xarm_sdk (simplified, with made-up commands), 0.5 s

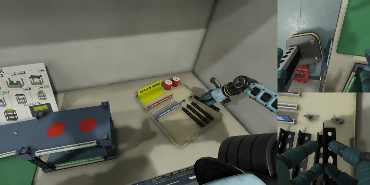R 347 -631 943, 52 6 -85, 13 -99 1, 14, tips 19 -15 131, 19 15 131, -19 7 128, -19 -7 128. L 331 403 1106, -2 -8 -100, 99 -17 0, 112, tips 19 67 131, 19 -66 131, -19 -66 131, -19 66 131. Base. Head -32 44. Camera 120 -44 1487, 61 -38 -70, -53 -85 0
right.set_servo_cartesian([346.5, -630.8, 943.1, 179.6, -31.3, 7.9])
right.set_gripper_position(104)
right.move_thumb(18.7, -15.0, 131.3)
right.move_index(18.6, 15.0, 131.0)
right.move_middle(-18.6, 7.0, 128.4)
right.move_ring(-18.6, -6.8, 128.4)
left.set_servo_cartesian([330.6, 403.3, 1105.7, -179.9, 4.7, 80.4])
left.set_gripper_position(850)
left.move_thumb(18.6, 66.5, 130.8)
left.move_index(18.6, -66.3, 131.0)
left.move_middle(-18.6, -66.0, 130.9)
left.move_ring(-18.6, 66.4, 130.9)
base.move(0.0, 0.0, 0.0)
head.move(-31.9, 44.1)

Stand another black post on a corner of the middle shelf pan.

right.set_servo_cartesian([382.1, -514.6, 991.7, 179.6, -11.1, 41.5])
right.set_gripper_position(106)
right.move_thumb(18.2, -15.1, 131.2)
right.move_index(18.6, 15.2, 131.1)
right.move_middle(-18.6, -4.4, 122.5)
right.move_ring(-18.6, 4.5, 122.6)
left.set_servo_cartesian([331.1, 403.4, 1105.4, -179.9, 4.7, 80.4])
left.move_thumb(18.6, 67.0, 130.9)
left.move_index(18.6, -65.9, 131.2)
left.move_middle(-18.6, -66.6, 131.0)
left.move_ring(-18.6, 66.4, 131.0)
base.move(0.0, 0.1, 0.0)
